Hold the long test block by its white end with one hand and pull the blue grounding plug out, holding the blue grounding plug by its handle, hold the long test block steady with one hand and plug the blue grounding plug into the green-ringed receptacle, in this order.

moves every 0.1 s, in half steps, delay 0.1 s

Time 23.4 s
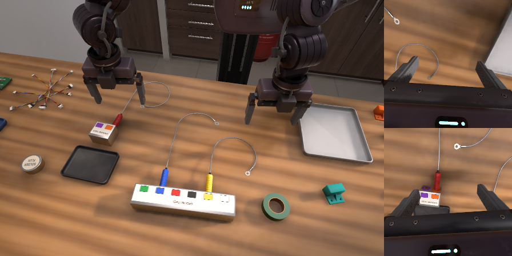C553 R453617360500600500600500499110e447523433 L554621346500600500600500499110e614539388

hold
hold
hold
hold
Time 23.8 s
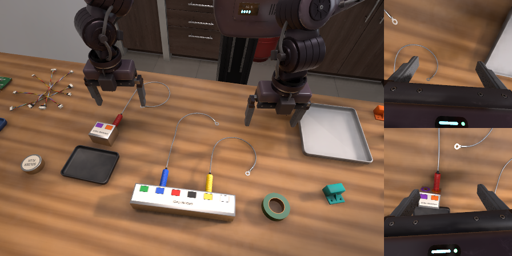C553 R453618360500600500600500499110e447524433 L554621346500600500600500499110e614539388

hold
R510500492496502499481
R521502480490502498462
R534506462482504496500
R546510444477506493460
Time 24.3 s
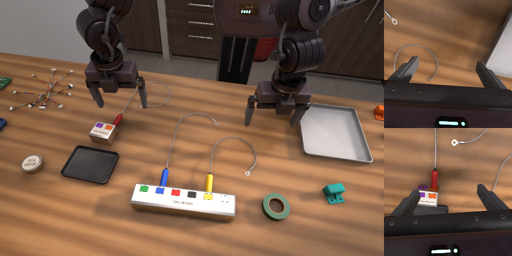C553 R456619356501600495600498498109e446525432 L554621346500600500600500499110e614540388

R560512429471508492460
R568512418467510491460
R571512415465510491461
R568510416464508488500
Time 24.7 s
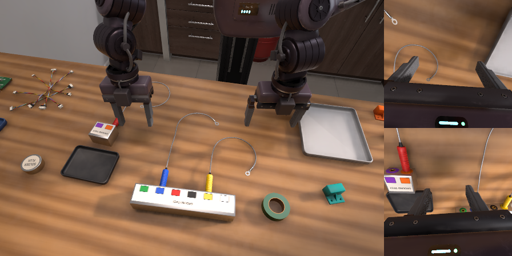C553 R469622340506596473599491492052e444530427 L554621346500600500600500499110e614540388

R562508425468508489500
R552506437473508492500
R538504455478506496500
R524500472486502497500
